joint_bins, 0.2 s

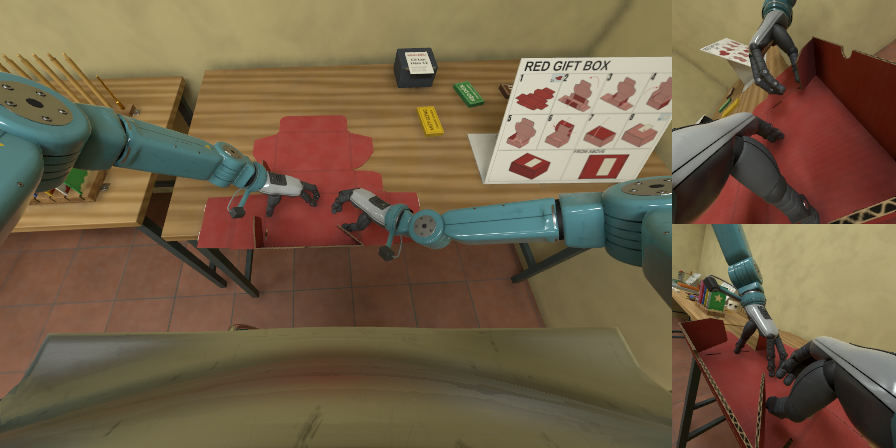R joints 61 34 -112 92 126 22 -32, 432 -18 52, 8 55 -83, 82 44 37, 29, tips 15 25 124, 21 69 126, 4 69 125. L joints 84 20 -139 68 5 16 76, 486 109 13, 2 -2 -100, -28 96 -2, 96, tips 15 15 122, 21 -105 125, 3 -113 124. Torso joints 377. Base. Head -1 62. Camera 108 -1 634, 47 0 -88, -1 -100 0

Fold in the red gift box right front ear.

130 122 123 127 127 119 126 76 128 128 128 128 128 128 128 128 128 128 128 128 128 128 128 128 251 128 128 128 128 128 128 128 130 128 128 128 128 128 128 128
